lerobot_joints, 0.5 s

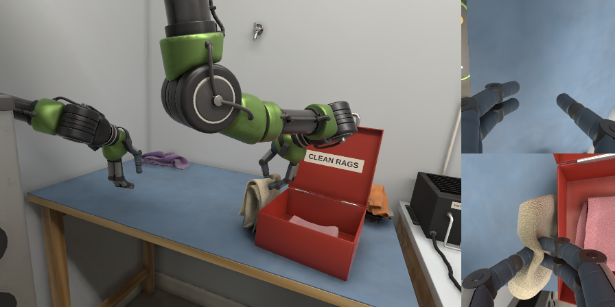R joints 34 4 85 58 -110 70, 450 -309 139, 13 33 -94, -8 -94 -34, 2, tips 0 -12 144, 12 8 145, -12 6 146. L joints -57 -30 106 -70 -57 -83, 337 74 108, 44 -5 -90, 89 13 43, 44, tips 0 31 145, 12 -30 146, -12 -30 146. Torso joints 798. Base. Camera -257 -481 397, 89 38 -25, 41 -91 7
{"right_j1.pos": 34.3, "right_j2.pos": 3.8, "right_j3.pos": 85.1, "right_j4.pos": 57.5, "right_j5.pos": -110.2, "right_j6.pos": 70.4, "right_grip.pos": 1, "right_thumb_x.pos": 0.0, "right_thumb_y.pos": -11.6, "right_thumb_z.pos": 143.6, "right_index_x.pos": 11.5, "right_index_y.pos": 8.1, "right_index_z.pos": 145.0, "right_middle_x.pos": -11.5, "right_middle_y.pos": 6.5, "right_middle_z.pos": 146.1, "left_j1.pos": -56.7, "left_j2.pos": -29.5, "left_j3.pos": 106.0, "left_j4.pos": -69.7, "left_j5.pos": -56.6, "left_j6.pos": -82.9, "left_grip.pos": 35, "left_thumb_x.pos": 0.0, "left_thumb_y.pos": 31.1, "left_thumb_z.pos": 145.3, "left_index_x.pos": 11.5, "left_index_y.pos": -30.3, "left_index_z.pos": 146.3, "left_middle_x.pos": -11.5, "left_middle_y.pos": -30.2, "left_middle_z.pos": 146.3, "t1.pos": 797.8, "forward.pos": 0.0, "left.pos": 0.0, "turn_left.pos": 0.0}

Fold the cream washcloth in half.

{"right_j1.pos": 41.8, "right_j2.pos": 8.5, "right_j3.pos": 77.0, "right_j4.pos": 48.7, "right_j5.pos": -111.9, "right_j6.pos": 61.6, "right_grip.pos": 0, "right_thumb_x.pos": 0.0, "right_thumb_y.pos": 9.8, "right_thumb_z.pos": 132.5, "right_index_x.pos": 11.5, "right_index_y.pos": -8.6, "right_index_z.pos": 137.9, "right_middle_x.pos": -11.5, "right_middle_y.pos": -11.9, "right_middle_z.pos": 136.7, "left_j1.pos": -56.7, "left_j2.pos": -29.5, "left_j3.pos": 106.0, "left_j4.pos": -69.7, "left_j5.pos": -56.6, "left_j6.pos": -82.9, "left_grip.pos": 35, "left_thumb_x.pos": 0.0, "left_thumb_y.pos": 31.1, "left_thumb_z.pos": 145.3, "left_index_x.pos": 11.5, "left_index_y.pos": -30.7, "left_index_z.pos": 146.4, "left_middle_x.pos": -11.5, "left_middle_y.pos": -30.6, "left_middle_z.pos": 146.3, "t1.pos": 797.8, "forward.pos": -0.1, "left.pos": 0.1, "turn_left.pos": 0.0}
